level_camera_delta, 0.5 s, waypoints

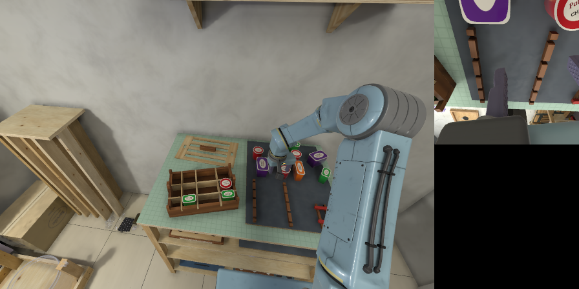R 234 622 508, -1 100 4, 99 0 13, 64. Camera 739, 0 68 73, 100 0 0

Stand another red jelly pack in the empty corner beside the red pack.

R559500526497500499500
